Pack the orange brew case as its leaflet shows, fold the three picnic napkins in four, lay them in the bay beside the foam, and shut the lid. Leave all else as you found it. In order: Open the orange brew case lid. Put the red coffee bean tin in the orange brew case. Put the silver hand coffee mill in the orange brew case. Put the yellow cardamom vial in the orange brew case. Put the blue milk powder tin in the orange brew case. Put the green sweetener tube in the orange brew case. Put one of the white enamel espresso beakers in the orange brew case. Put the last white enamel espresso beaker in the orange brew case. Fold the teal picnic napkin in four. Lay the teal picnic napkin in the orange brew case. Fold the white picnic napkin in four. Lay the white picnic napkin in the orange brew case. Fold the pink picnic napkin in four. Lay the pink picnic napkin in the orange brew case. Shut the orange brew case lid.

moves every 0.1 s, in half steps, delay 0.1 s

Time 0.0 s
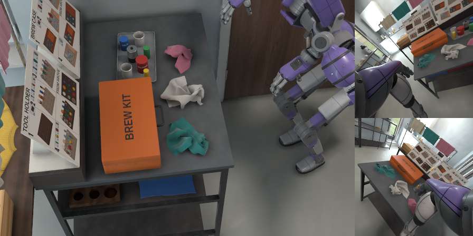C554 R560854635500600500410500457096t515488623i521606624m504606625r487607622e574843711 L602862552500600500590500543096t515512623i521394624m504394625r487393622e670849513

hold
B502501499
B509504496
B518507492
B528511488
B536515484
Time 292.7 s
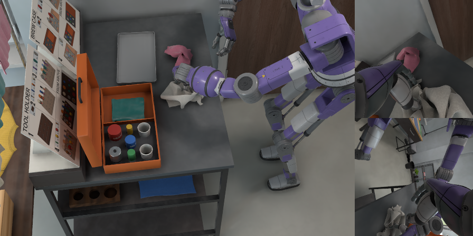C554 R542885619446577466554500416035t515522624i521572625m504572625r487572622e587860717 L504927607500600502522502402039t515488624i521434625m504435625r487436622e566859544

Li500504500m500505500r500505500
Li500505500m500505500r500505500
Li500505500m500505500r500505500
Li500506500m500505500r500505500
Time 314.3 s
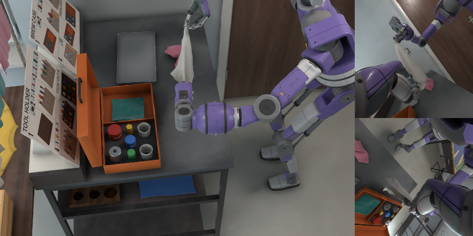C554 R509832598437553443575560473000t515541625i517552626m503547625r487547621e546839675 L508882557498582557503557418000t516465623i523451625m504455624r487453622e578851514

hold
hold
hold
hold
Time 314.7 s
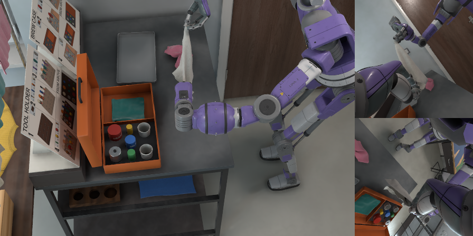C554 R509832598437553443575560473000t515541625i517552626m503547625r487547621e546839675 L508882557498582557503557418000t516465623i523451625m504455624r487453622e578851514

hold
hold
hold
hold
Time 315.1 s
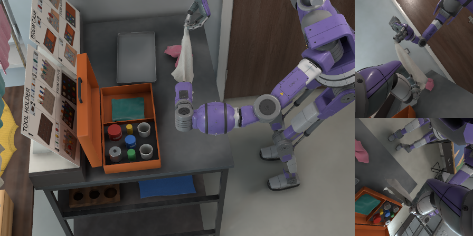C554 R509832598437553443575560473000t515541625i517552626m503547625r487547621e546839675 L508882557498582557503557418000t516465623i523451625m504455624r487453622e578851514

hold
hold
hold
hold
hold
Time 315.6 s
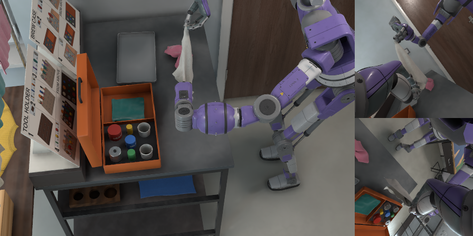C554 R509832598437553443575560473000t515541625i517552626m503547625r487547621e546839675 L508882557498582557503557418000t516465623i523451625m504455624r487453622e578851514

hold
hold
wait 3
Lt502478491i497515493m501505497r500499500
Lt500490496i498502498m500494500r500492500
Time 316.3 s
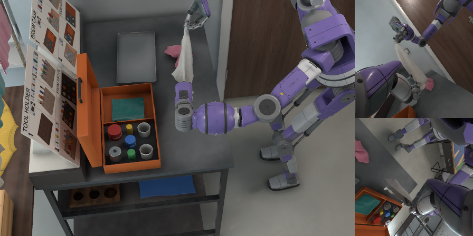C554 R509832598437553443575560473000t515541625i517552626m503547625r487547621e546839675 L508882557498582557503557418000t516465623i522451625m504455624r487453622e578851514

Lt499505500i500487500m500485501r500484501
Lt499512502i501482500m500481501r500483500
Lt499515502i500481500m500484500r500484500
Lt500509501i500489500m500487500
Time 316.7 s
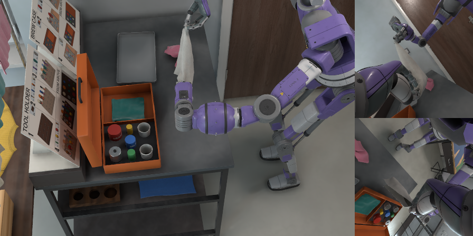C554 R509832598437553443575560473000t515541625i517552626m503547625r487547621e546839675 L508882557498582557503557418023t515473624i521434626m504437625r487435622e578851514

Lt500503500i500497500m500494500
hold
hold
hold
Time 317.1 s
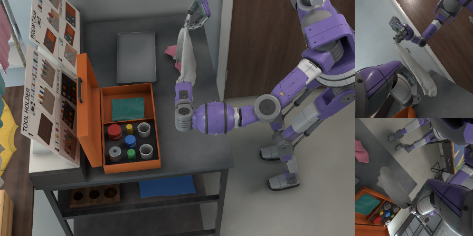C554 R509832598437553443575560473000t515541625i517552626m503547625r487547621e546839675 L508882557498582557503557418031t515476624i521431626m504431625r487430622e578851514

hold
hold
hold
L503496494t500502500i500498500m500497500r500498500
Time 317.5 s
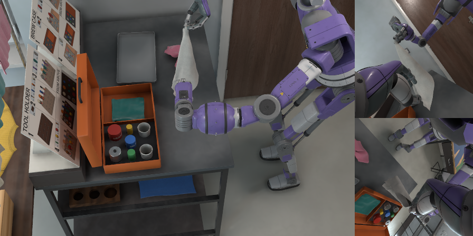C554 R509832598437553443575560473000t515541625i517552626m503547625r487547621e546839675 L508882557498582557503557418031t515476624i521431626m504431625r487430622e578851514

L505490486
L506488481i500498500m500498500
R500498500499502499500 L508488483
R497498497497512492500 L512492487497500506500
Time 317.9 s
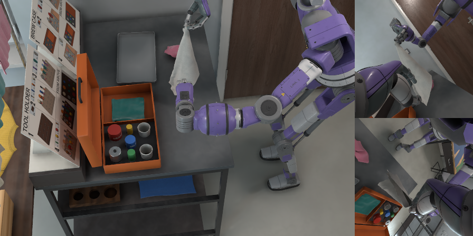C554 R509832598437553443575560473000t515541625i517551626m503547625r487547621e546839675 L509880554497582557503557418035t515478624i521429626m504428625r487428622e579850512

R494498495495524485500 L520498491492498512500
R493496493494532480500 L525500494491498516500
R491496495495534479500 L527500492491498516500
R493498496497532480500 L525498494492500514500
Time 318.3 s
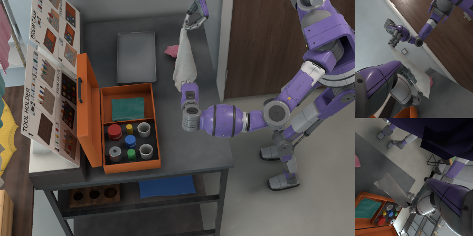C554 R507831598434560454575549456000t515541625i517551626m503547625r487547621e546838673 L513879552489585552499552415035t515478624i521428626m504428625r487428622e587851505

R491498495495532482500 L525500494491500516500
R491496495494532480500 L525500494491500516500
R491496495494532480500 L525500494491498516500
R490496496494532480500 L524498495491498516500
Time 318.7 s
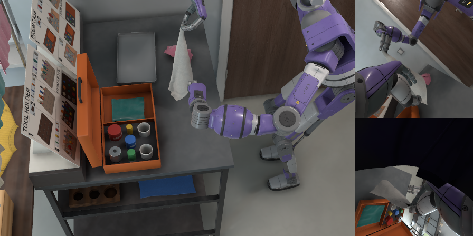C554 R506831597434568467569537438000t515541625i517552626m503547625r487547621e545838671 L518879550479586546494546411035t515478624i521428626m504428625r487428622e595850499

R489496495494532480500 L525500494491500516500
R491496495494532480500 L525500494492500514500e536488476
R491498495495532482500 L525500494493500516500e539486476
R490496496495532482500 L525500494493498516500
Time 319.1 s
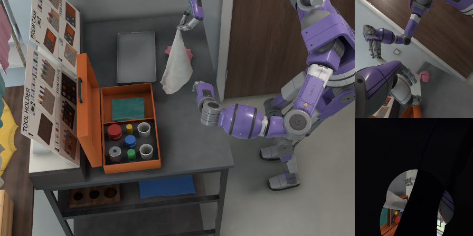C554 R504831597438576479557525422000t515541625i517552626m503547625r487547621e545836668 L523879549469586540490539408035t515478624i521428626m504428625r487428622e603848494

R489496495494532480500 L524500495492500517500
R489496495494532480500 L523502502492502520500
R489500495495530482500 L522506512495504523500
R489498495491528483500 L520508516498506526500
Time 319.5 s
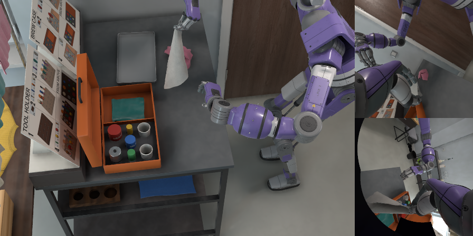C554 R502830596445583490540515410000t515540625i517550625m503546625r487547621e544835666 L527880549457583536484532407035t515478624i521428626m504428625r487428622e611847490

R490498496485526486500 L519508518498506526500
R487500496483528486500 L519508518498506526500
R487498496484528488500 L522506518498506526500
R490498496484526488500 L520508516498506526500
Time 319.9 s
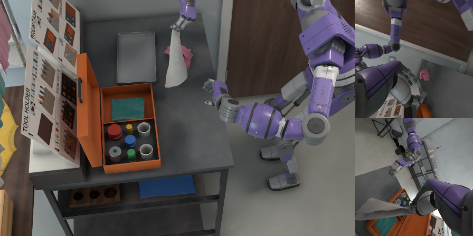C554 R500830595452587490522501402000t515540625i517550625m503546625r487547621e544837666 L531881553444574537475527407035t515478624i521428626m504428625r487428622e617847489

R491498497485524489500 L520508516498506526500
R491500497484524491500 L520508516498506526500
R489496498484526488500 L520508516498506526500
R489498498484526488500 L520508516498506526500
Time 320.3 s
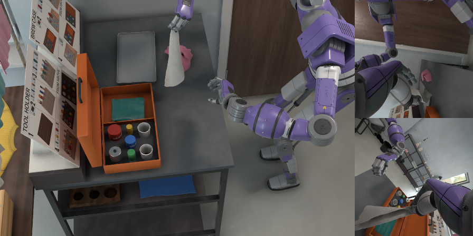C554 R498830594458590488504489401000t515540625i517552626m504546625r487547621e545839666 L534882556433563538466520408035t515478624i521428626m504428625r487428622e623847488

R490498496484528488500 L519508518498508526500
R490498496484528488500 L520508516498508526500e520496497
R491498497483526489500 L520508516498506526500
R491498497483524489500 L520508516498506526500
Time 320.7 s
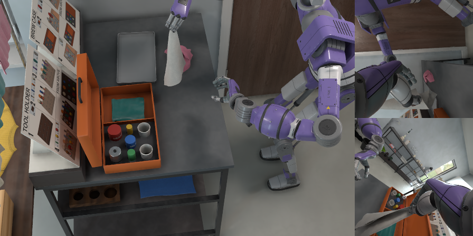C554 R496829594464592485481477405000t515541625i517552626m504546625r487547621e545842666 L539883560423549541458510410035t515478624i521428626m504428625r487428622e628846487

R489500498484526488500 L519510518498506526500
R490498496484526488500 L519510518498506526500e524520506
R490498496484526488500 L518508516498506526500e527528509
R491498497484526491500 L512504508
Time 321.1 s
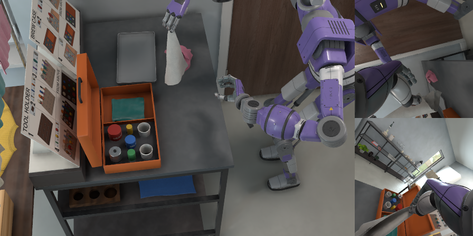C554 R494829593469593481464470412000t515541625i517552626m504546625r487547621e546844665 L542884564417536543454501411035t515478624i521428626m504428625r487428622e632850488

R491500497484524491500
R493498499490516493500 L500500500
L500502500500500500500
R500500500 L500500500
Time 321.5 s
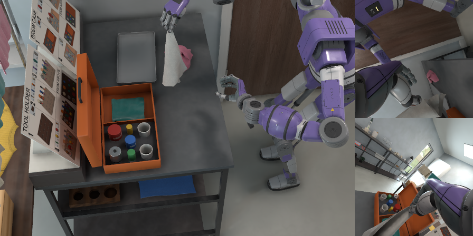C554 R493829592471593478452466419000t516540625i517552626m504546625r487547621e546846665 L542885564417535544454500411035t515478624i521428626m504428625r487428622e633850488

hold
hold
hold
hold
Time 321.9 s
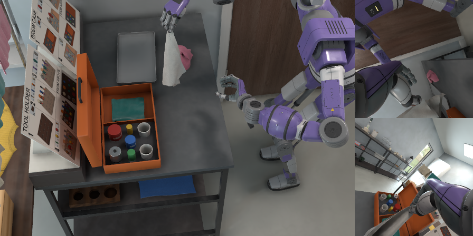C554 R493829592471593478452466419000t516540625i517552626m504546625r487547621e546846665 L542884564417535544454500411035t515478624i521428626m504428625r487428622e633850488

hold
hold
hold
hold
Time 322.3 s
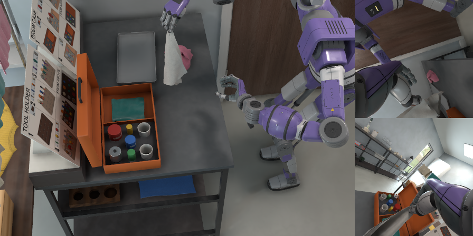C554 R493829592471593478452466419000t516540625i517552626m504546625r487547621e546846665 L542884564417535544454500411035t515478624i521428626m504428625r487428622e633850488

hold
hold
hold
hold
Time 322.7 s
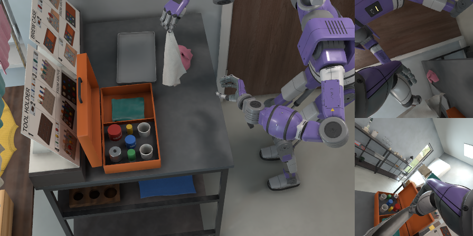C554 R493829592471593478452466419000t516540625i517552626m504546625r487547621e546846665 L542884564417535544454500411035t515478624i521428626m504428625r487428622e633850488

hold
hold
hold
hold
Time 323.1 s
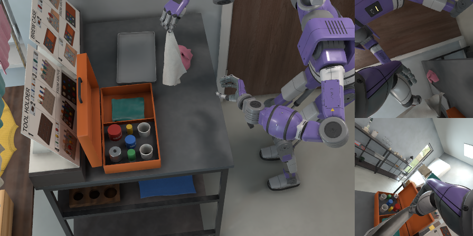C554 R493829592471593478452466419000t516540625i517552626m504546625r487547621e546846665 L542884564417535544454500411035t515478624i521428626m504428625r487428622e633850488

hold
hold
hold
hold
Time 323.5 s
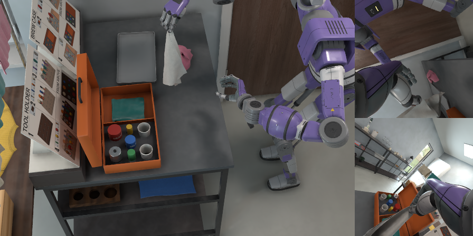C554 R493829592471593478452466419000t516540625i517552626m504546625r487547621e546846665 L542884564417535544454500411035t515478624i521428626m504428625r487428622e633850488

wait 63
R503500497500510500500 L489500503500498500500e495516506
R504500493500522500500 L476500508499496499500e486528512
R504500493500528500500 L471500511500496497500
R504498493500526500500 L471498508500496497500
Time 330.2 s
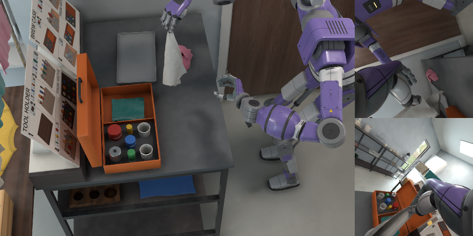C554 R494829591468593482441466427000t515540625i517552626m504546625r487547621e546846663 L538885565416536542456501410035t515478624i521428626m504428625r487428622e631855490

R504500493500526500500 L471500508498496496500
R505500491500528500500 L472498509497496497500
R505500491500528500500 L472498509499496499500
R505500491500528500500e494486492 L472498509500496497500
